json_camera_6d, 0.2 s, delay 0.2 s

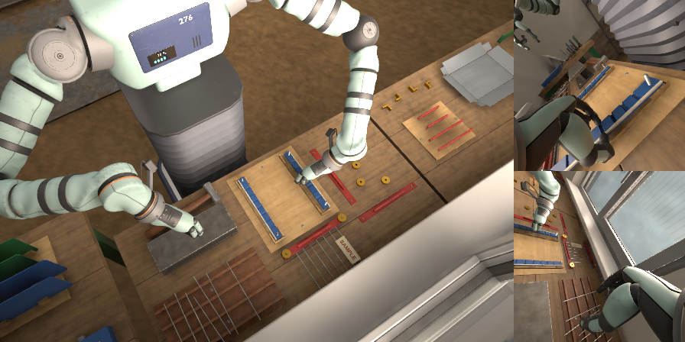R -156 130 769, 0 43 90, 91 37 -17, 29, tips 12 11 105, 12 68 106, 5 37 62. L 153 30 1072, -8 41 91, 87 -42 27, 10, tips 14 -23 91, 15 -53 92, 5 -38 53. Base. Camera 1001, 0 -43 -90
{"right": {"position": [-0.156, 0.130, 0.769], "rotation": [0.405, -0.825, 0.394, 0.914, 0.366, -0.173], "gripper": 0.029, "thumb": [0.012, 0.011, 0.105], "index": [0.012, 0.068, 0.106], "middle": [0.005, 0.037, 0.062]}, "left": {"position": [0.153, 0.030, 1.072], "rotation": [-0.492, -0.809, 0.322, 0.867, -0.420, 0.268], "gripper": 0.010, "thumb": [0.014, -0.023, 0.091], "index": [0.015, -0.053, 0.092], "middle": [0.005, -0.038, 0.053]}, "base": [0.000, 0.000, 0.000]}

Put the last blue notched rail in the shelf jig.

{"right": {"position": [-0.156, 0.130, 0.769], "rotation": [0.405, -0.825, 0.394, 0.914, 0.366, -0.173], "gripper": 0.029, "thumb": [0.012, 0.011, 0.105], "index": [0.012, 0.067, 0.106], "middle": [0.005, 0.037, 0.061]}, "left": {"position": [0.150, 0.032, 1.072], "rotation": [-0.467, -0.842, 0.270, 0.881, -0.415, 0.228], "gripper": 0.000, "thumb": [0.014, -0.030, 0.088], "index": [0.017, -0.044, 0.087], "middle": [0.005, -0.037, 0.054]}, "base": [0.000, 0.000, 0.000]}
